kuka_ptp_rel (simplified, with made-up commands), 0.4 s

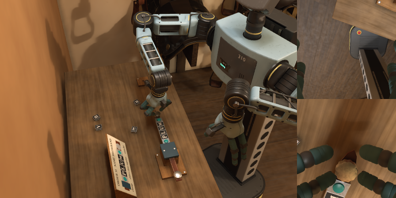R joints 95 38 -104 115 -95 89 74, 403 -144 71, 1 -20 -98, -100 -5 0, 26, tips 19 -21 109, 19 21 109, -19 21 109, -19 -21 109. L joints 134 64 -112 115 114 -99 139, 400 261 269, 0 0 -100, 0 -100 0, 112, tips 19 66 131, 19 -66 131, -19 -66 131, -19 66 131. Torso joints 712. Base. Camera 924 654 1071, -38 -61 -70, -84 54 -1

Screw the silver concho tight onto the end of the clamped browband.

R: PTP_REL {A1 3.14, A2 2.73, A3 -2.90, A4 4.53, A5 -5.52, A6 -8.30, A7 -44.71}
R: GRIP(25.6)
L: PTP_REL {A1 0.23, A2 -0.21, A3 0.21, A4 -0.35, A5 0.32, A6 -0.36, A7 -0.05}
SET_torso({t1 -3.1})
